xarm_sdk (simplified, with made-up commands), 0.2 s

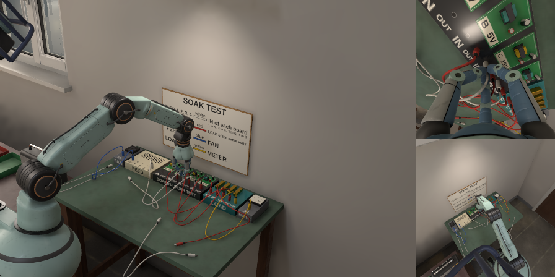R 602 -138 83, 1 -1 -100, 50 -87 1, 1, tips 0 -7 145, 10 5 149, -6 3 146. Base. Camera -757 -1201 1131, 74 51 -45, 58 -81 3
arm.set_servo_cartesian([602.2, -137.5, 83.0, 179.4, -0.4, 29.9])
arm.set_gripper_position(6)
arm.move_thumb(0.0, -6.7, 145.4)
arm.move_index(10.5, 5.4, 148.6)
arm.move_middle(-6.2, 3.4, 146.3)
base.move(0.0, 0.0, 0.0)

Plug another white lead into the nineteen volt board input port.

arm.set_servo_cartesian([602.2, -137.5, 84.2, 179.4, -0.3, 29.9])
arm.set_gripper_position(0)
arm.move_thumb(0.0, -3.4, 144.0)
arm.move_index(0.8, 0.2, 143.8)
arm.move_middle(-1.1, 2.8, 143.5)
